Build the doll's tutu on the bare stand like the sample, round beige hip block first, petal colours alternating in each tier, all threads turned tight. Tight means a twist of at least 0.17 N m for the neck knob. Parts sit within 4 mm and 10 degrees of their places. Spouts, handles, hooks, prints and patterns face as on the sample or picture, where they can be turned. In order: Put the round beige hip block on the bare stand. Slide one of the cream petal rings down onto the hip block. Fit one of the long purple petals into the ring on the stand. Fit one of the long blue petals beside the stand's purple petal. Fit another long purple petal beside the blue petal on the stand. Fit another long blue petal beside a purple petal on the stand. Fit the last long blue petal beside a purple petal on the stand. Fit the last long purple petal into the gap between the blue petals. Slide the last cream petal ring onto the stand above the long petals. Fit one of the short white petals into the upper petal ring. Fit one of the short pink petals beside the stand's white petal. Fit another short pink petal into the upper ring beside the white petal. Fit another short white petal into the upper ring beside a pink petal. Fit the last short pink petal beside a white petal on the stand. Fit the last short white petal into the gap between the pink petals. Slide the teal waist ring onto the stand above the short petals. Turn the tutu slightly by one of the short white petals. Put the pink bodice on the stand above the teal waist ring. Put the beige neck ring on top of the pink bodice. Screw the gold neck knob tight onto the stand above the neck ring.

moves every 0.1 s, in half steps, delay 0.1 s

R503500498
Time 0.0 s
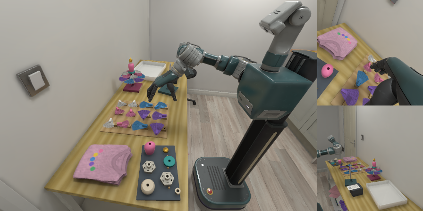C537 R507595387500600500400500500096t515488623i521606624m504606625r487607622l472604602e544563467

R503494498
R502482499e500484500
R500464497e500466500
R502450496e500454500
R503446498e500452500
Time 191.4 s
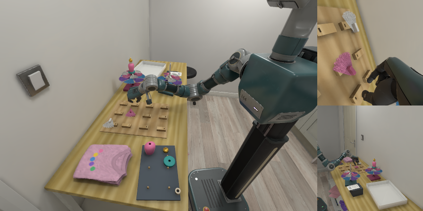C537 R462639436495586551401501488008t515530625i516564625m507544575r490540566l479539559e560623444

R481524477498500501500
R496512491
hold
hold
hold
R497514502t500499500
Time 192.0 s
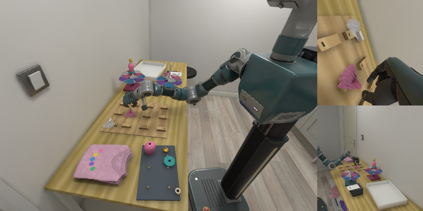C537 R459642433495586551401501488008t515530625i516564625m507544575r490540566l479539559e559624441

R493528505500500503500
R495532503
R500526500498500501500
R502520499
R502516499
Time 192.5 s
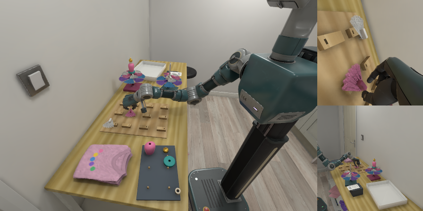C537 R458649434494586550401500488009t515529625i516564625m507544575r490540566l479539559e560625440

R502508499
hold
hold
hold
hold
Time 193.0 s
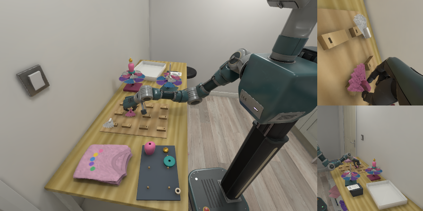C537 R458650434494586550401500488009t515529625i516564625m507544575r490540566l479539559e561625440

hold
R502496499
hold
hold
hold
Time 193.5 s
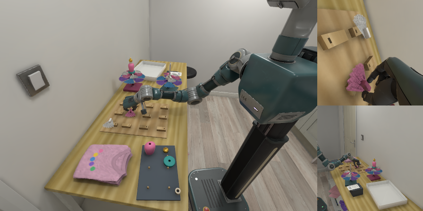C537 R458650434494586550401500488009t515529625i516564625m507544575r490540566l479539559e561625440

hold
Rt500503500i500499500
Rt500506500i500496501
hold
Rt500506500i500495500
Rt500503499i500496499
Rt500508497i501491497m500500498r500500499l500501499
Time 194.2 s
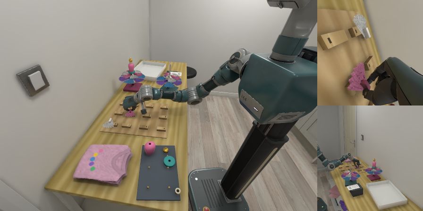C537 R458650434494586550401500488001t515535625i516560626m507544575r490540566l479539559e561625440

Rt501512496i502487496m500500497r500500497l501500497
Rt501513496i502486496
R503496498i502487496m500500497r500500497l501501497
R503484498m500500497r500500497l501501497
R504466502m500500497
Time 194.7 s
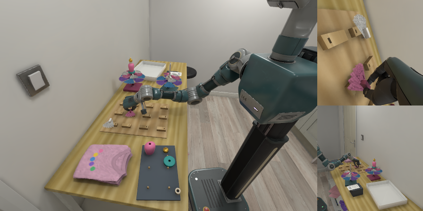C537 R458650434494586550401500488000t515537624i516557626m507544571r490540563l479539556e561625440

R515444521500504500500m500500497r500500497l500500498
R530430543501508502500
R546432570501520502500t502511497i502489496m500500497r500501497l500500498
R558444586500532500500t502510497i502490496m500500497l500501498
R563452597500538500500m500500497r500501498
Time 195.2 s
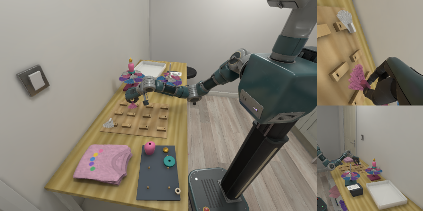C537 R465635445498586551400499498000t515537624i516557626m507544567r490540558l479540553e563622448

R563454597500540500500i501491497m500500497r500501498
R563454600500540500500t501511496i501490496l500501499
R563454600501542502500t501512496i502489496m500501498r499501499
R564454599501542502500r499502499
R564454599501540502500
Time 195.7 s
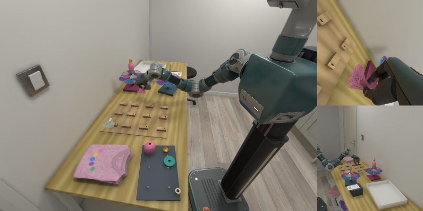C537 R479625468513587548404498529000t515537624i516557625m507545563r490542556l478541551e568620455

R563454600503540500500
R563454600502540499500
R563454600500540500500
R564454599501540502500
R564464595503534500500
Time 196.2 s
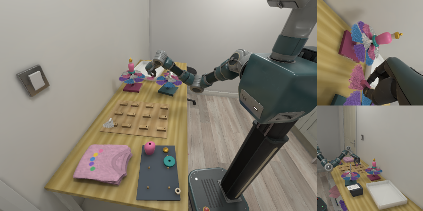C537 R497612497529587540423496564000t515537624i517557625m507545563r490543556l478542551e572614465

R564474587503526500500
R550492565502516499500
R535506539
R518510515
R507504503
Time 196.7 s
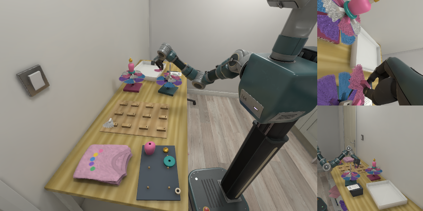C537 R510609514536586535435496576000t515537624i517557625m507545563r490543556l478542551e578612469

hold
hold
R513504491
R525510480502500499500
R544520465503500498500
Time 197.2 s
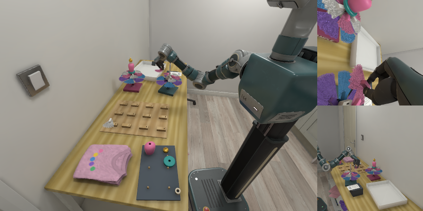C537 R510610514536586536435496575000t515537624i517557625m507545563r490543556l478542551e578612469

R554526455504500495500e552528488
R546530465e548524488
R529528482
R513518494t502512496
hold
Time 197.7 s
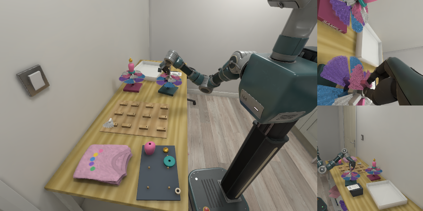C537 R521616506537585538434496575000t515537624i517557625m507545563r490543556l478542551e589619466

hold
hold
R500498497502500499500
R499500496502498496500
R499502496
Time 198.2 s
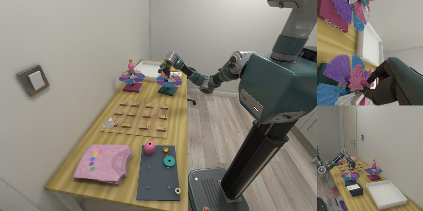C537 R521617506538584538434496575000t516537624i517557625m507545563r490543556l478542551e589619466

R500504497
R502506499
R503506498
R503504498
R504504499
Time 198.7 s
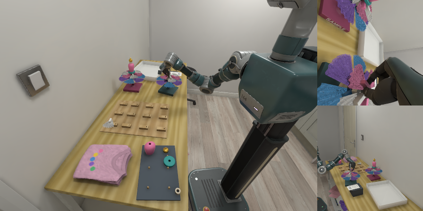C537 R521619506539584539434496575000t516537624i517557625m507545563r490543556l478542551e590619465

hold
R504504499
R502504499
R500508497
R500510497
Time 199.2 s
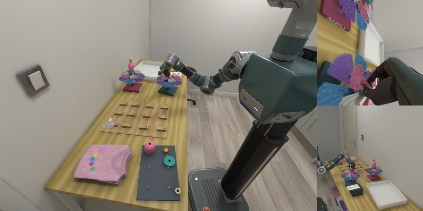C537 R521620506539584539434496575000t516537624i517557625m507545563r490543556l478542551e591620465

R503510498
R503506498
hold
hold
hold
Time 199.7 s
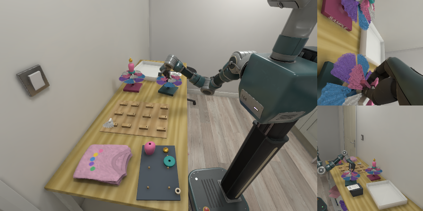C537 R521622506539584539434496575000t515537624i517557625m507545563r490543556l478542551e591620464

R502498499t503511496
R502498499500498500500
R505496497500484500500
R510496493501470502500
R513496491501462502500
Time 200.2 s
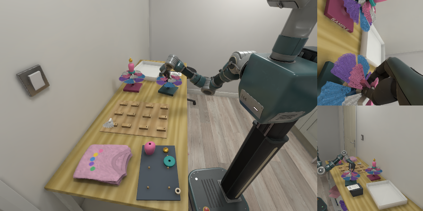C537 R521622506536584541428497570000t517538624i517557625m507545563r490543556l478542551e592620464

R515498490500462500500
R514498492500462500500
R513498494501462502500
R514498495501462502500
R514498495500464500500
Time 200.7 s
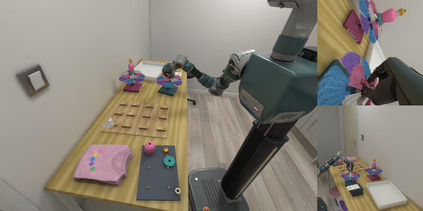C537 R524622504518584552408496538000t517538624i517557625m507545563r490543556l478542551e609621463

R509498496500476500500
R503502498
hold
hold
hold
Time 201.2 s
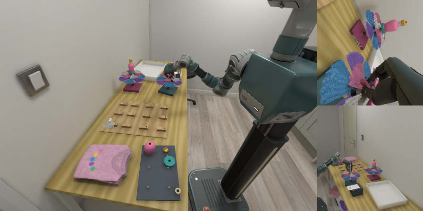C537 R524622504512584553404496528000t517538624i517557625m507545563r490543556l478542551e613621463

hold
hold
R500502497
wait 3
Rt500506498i500494498
Rt501500500i500499500
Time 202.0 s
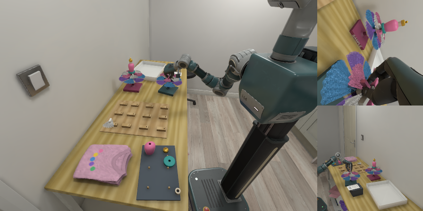C537 R524622504512584553404496528000t517538624i517557625m507545563r490543556l478542551e613621463

Rt500499500i500501500
Rt500498500i500502500
Rt500498500i500502500
Rt501497500i500503500
Rt501496500i500504500
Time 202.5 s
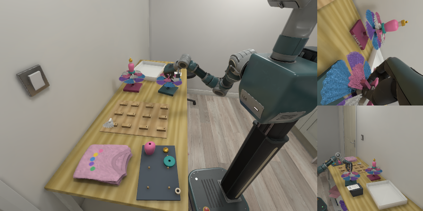C537 R524622504512584553404496528002t516536624i516560625m507545563r490543556l478542551e613621463

Rt501495500i500504500
hold
Rt501496501i500501500
R502490499i500499500
R502472499t501497501
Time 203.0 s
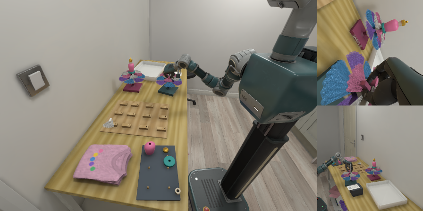C537 R524622504513584553404497528008t516531624i516563625m507545563r490543556l478542551e613621463

R485464481t501499500e479484522
R454472452500498500500t500501500m500500501r500499501l500500501
R428490426500496500500t499501500m500499504r500498504l500499503
R415506413500494500500i499500500m500498507r500499503
R409518408498494501500t498500500i499501500m500499504r500499507l501498505
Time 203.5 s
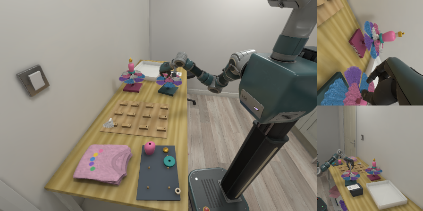C537 R512618492511584553404496526007t516531624i516563625m507544566r490541559l478541553e600618467

R410522407497492500500m500498505r500499505l500499503
R410522407497492500500m500499504r500500504l500500503
R410522407498492501500t500499500r500500502l500500502
R412524405498492501500m499500502r500500502
R412522405497492500500m499501502
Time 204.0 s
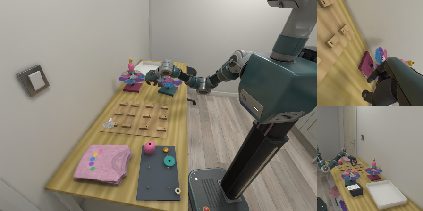C537 R488624468509584553402497520007t515530624i516564626m507542572r490541564l478540558e577620461

R412522405497492500500l501500501
R410522407498490501500r500499501l501500501
R413522407498490501500m500501501
R413522407497492502500
R412522405497492502500l500499501
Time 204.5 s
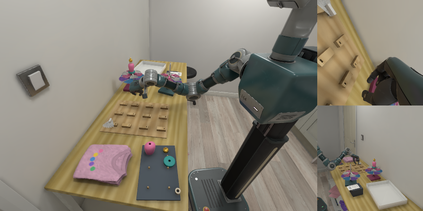C537 R465630444506585552401498513008t515530624i516564626m506544574r490540566l479540559e557621444

R410522407498492501500
R411522408498492501500
R413522407498492501500
R416524408498492501500
R418526411498494501500
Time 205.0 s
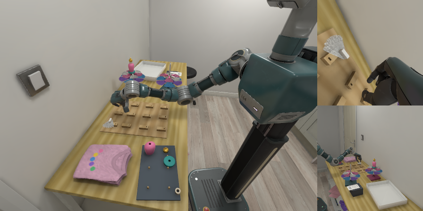C537 R441636420502586552400499507008t515530624i516564626m506544574r490540566l478539560e539614423

R434530429498496501500
R458530454
R481524477498498501500
hold
R502502499
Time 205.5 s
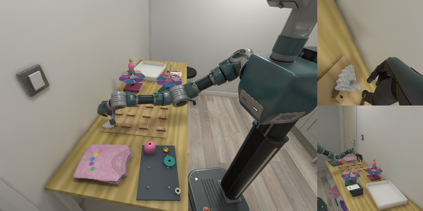C537 R430642409501586551400499505008t515530624i516564626m506544574r490540566l478539560e532608412

hold
hold
R503514500
R503526500
R503530500502500499500
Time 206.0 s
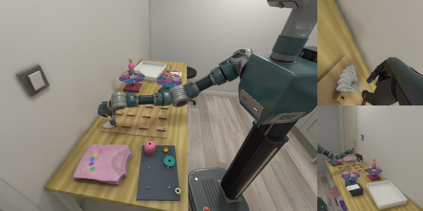C537 R431645410501586551400499505008t515530624i516564626m506544574r490540566l478539560e533608412

R502524499
R503520498
R503516498
hold
hold
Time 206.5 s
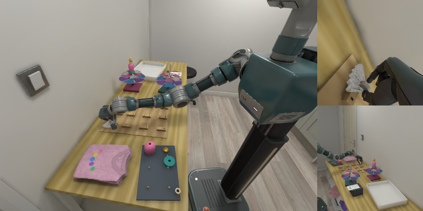C537 R430650410501586552400499505008t515530624i516564626m506544574r490540566l478539560e533609411

hold
hold
R502500499
Rt500504500i500495500
hold
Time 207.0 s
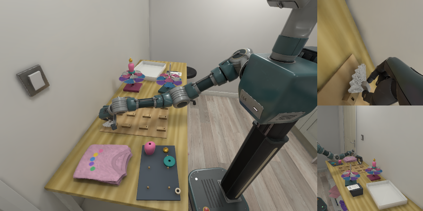C537 R430650410501586551400499505008t515530624i516563626m506544574r490540566l478539560e533609411

Ri500495500
Rt500505500i500499500
hold
Rt500501499i500497499
Rt501505498i501492498m500500499r500501499l501501499
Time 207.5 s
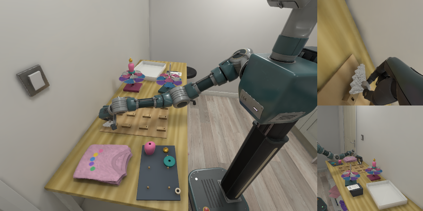C537 R430650410501586551400499505003t514534625i515560626m506544574r490540566l478539560e533609411

Rt502509497i502487496m500500497r500500497l501501497
Rt502512496i502486495
Rt501508498i501492498m500500497r500500497l501500497
R503488498t501505499i501496499m500500497r500500497l500500498
R504472499t501504499m500500497r500500497l500500498
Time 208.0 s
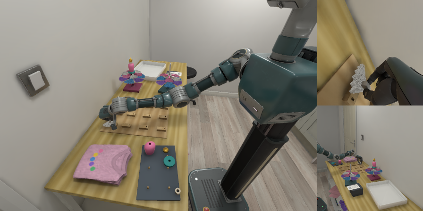C537 R430650410501586551400499505001t514535624i516556625m506544571r490540563l479539556e533609411

R517452510500502500500m500500497r500500497l500500498
R541436530500506500500m500500497r500501498l500501498
R569438550502512499500
R590450566502522499500t501506498i501495498m500500498r500501499
R600462574502532499500t501507498i501493498m500500498r500501498l500501499
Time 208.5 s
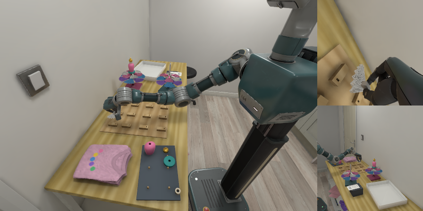C537 R443637419505586551401499513001t515535624i517557625m506544566r490541559l478541553e539614421

R602466575504536499500t501509498i501492497m500500497l500501498
R602468575506538498500t501509497i501491496r500501498
R603468577505538497500t501511497i501490496m500501498e537516550
R603468577503538498500t501511496i501489496r500501499e536512551
R601468578503538498500r500501499l500500499
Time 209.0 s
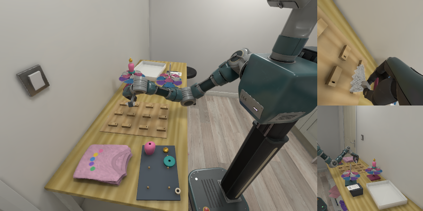C537 R469628438522584549410498543000t515535624i516556625m506545563r490542557l478542552e550621434

R597468583503538498500i502489496
R587466590505538497500e530514515
R577466603504538495500e520520486
R564470609504538495500e507512483
R552468617505538497500e494500492
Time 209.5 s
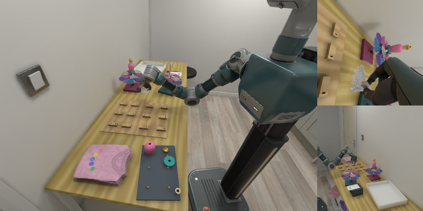C537 R489621460536583542426498567000t515536623i516556625m506545563r490543556l478542551e557624437

R544468623505538497500e480492485
R542468627503538498500e466486475
R543468624503538498500e454476473
R543470624504538495500e443466478
R542470622504536495500e440452491
